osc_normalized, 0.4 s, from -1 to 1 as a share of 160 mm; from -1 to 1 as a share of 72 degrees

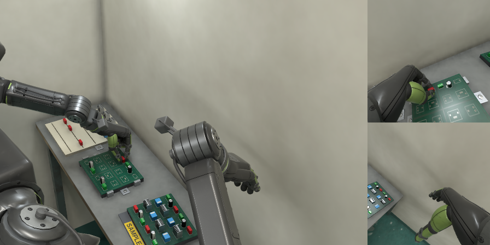R 411 -269 309, 0 0 -100, 100 0 0, 96, tips 15 -12 123, 21 106 124, 4 106 125, -13 107 122, -28 104 102. L 511 213 33, -3 -26 -97, -100 6 1, 0, tips 16 -37 124, 17 -55 125, 7 -45 63, -10 -43 56, -22 -42 51. Base. Camera -88 -646 940, 57 57 -59, 73 -68 6

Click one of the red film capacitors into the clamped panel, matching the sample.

[0.000, 0.000, 0.000, 0.000, 0.000, 0.000, -1.00, 0.000, 0.000, 0.000, 0.000, 0.000, 0.000, 0.000, 0.000, 0.000, 0.000, 0.000, 0.000, 0.000, 0.000, 0.000, 0.000, 0.000, 0.000, 0.000, 0.000, 0.000, 0.90, -0.003, 0.062, 0.012, -0.010, -0.059, 0.013, 0.000, 0.000, 0.000, 0.000, 0.000, 0.000, 0.000, 0.000, 0.000, 0.000, 0.000, 0.000]
